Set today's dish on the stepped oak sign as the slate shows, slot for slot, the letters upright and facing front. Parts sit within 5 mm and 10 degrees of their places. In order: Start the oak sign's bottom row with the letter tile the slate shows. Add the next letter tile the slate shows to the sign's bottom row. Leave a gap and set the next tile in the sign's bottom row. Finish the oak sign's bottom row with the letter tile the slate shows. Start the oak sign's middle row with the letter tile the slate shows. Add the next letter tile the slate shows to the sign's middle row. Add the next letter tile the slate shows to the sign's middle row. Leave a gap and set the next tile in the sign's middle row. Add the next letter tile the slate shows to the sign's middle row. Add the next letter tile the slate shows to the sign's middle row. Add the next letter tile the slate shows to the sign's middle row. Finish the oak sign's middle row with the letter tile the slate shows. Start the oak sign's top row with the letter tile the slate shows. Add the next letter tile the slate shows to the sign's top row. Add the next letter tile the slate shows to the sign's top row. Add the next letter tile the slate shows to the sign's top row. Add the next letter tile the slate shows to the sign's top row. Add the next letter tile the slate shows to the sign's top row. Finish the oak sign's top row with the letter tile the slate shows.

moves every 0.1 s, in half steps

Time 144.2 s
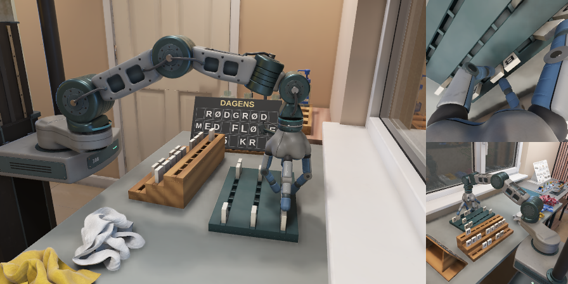C520 R546596442500600499598500481018t500481658i624500638m500519658r376500638e477515452

hold
Rt500507500i502500498m500494500r498500498
hold
Rm500494500
Rm500496500r499500499
Rt500503499m500494499
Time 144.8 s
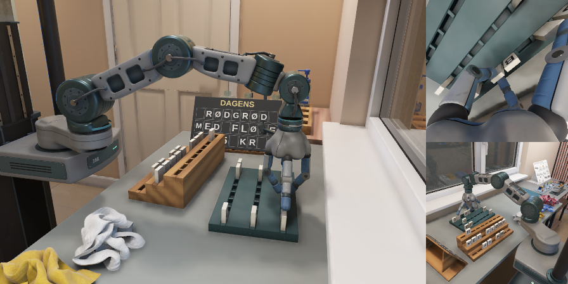C520 R546596442500600499598500481008t500487658i626500636m500514658r374500636e477515452

Rt500504498m500492498
Rt500505497m500491497
Rt500507496m500490495
Rt500508495m500491495
Rt500509495m500493496
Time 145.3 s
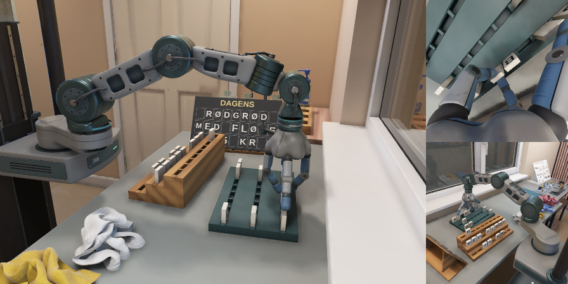C520 R546596442500600499598500481006t500488657i626500636m500513659r374500636e477515452

hold
hold
R500490500
R500480500
R500472500e492496498
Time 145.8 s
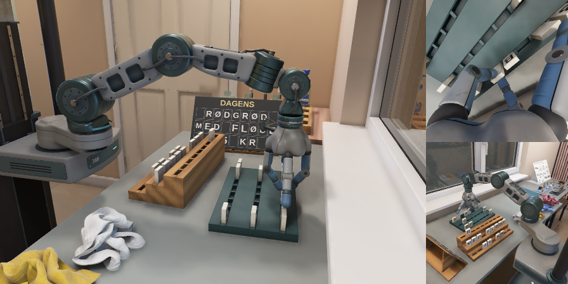C520 R546593442500600499598500481006t500488657i626500636m500513659r374500636e476514452

R498466500500498500500
R486464499502484500500
R475466501502468500500
R466468510502452498500
R459470521502440498500
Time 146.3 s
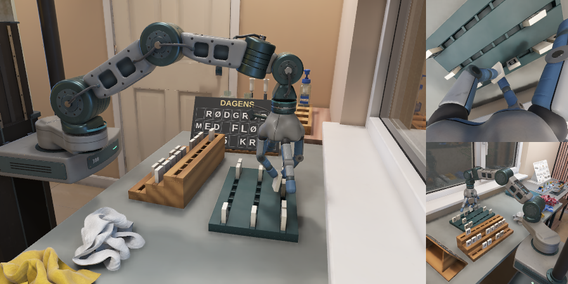C520 R541584443501600501600499509006t500489657i626500636m500514659r374500636e471508451

R455470534502430498500
R453472542502424498500
R451476552502420498500
R448478557502418498500e452472507
R447480563502418498500
